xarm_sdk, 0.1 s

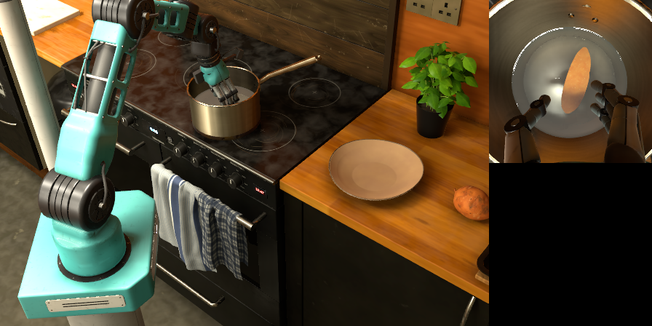R 320 460 78, 17 7 -98, 49 -87 2, 64, tips 0 -37 122, 19 35 123, 0 42 124, -19 36 123. Camera 370 -972 1049, 0 77 -64, 100 -5 -6
arm.set_servo_cartesian([319.5, 460.4, 77.6, 178.6, -10.7, 29.7])
arm.set_gripper_position(516)
arm.move_thumb(0.0, -36.7, 121.8)
arm.move_index(19.3, 34.9, 123.0)
arm.move_middle(0.0, 42.4, 123.7)
arm.move_ring(-19.3, 35.7, 123.5)

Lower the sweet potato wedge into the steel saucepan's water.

arm.set_servo_cartesian([319.7, 460.4, 89.6, 178.4, -11.7, 29.8])
arm.set_gripper_position(499)
arm.move_thumb(0.0, -37.1, 121.8)
arm.move_index(19.3, 35.1, 122.9)
arm.move_middle(0.0, 39.4, 123.7)
arm.move_ring(-19.3, 36.2, 123.5)
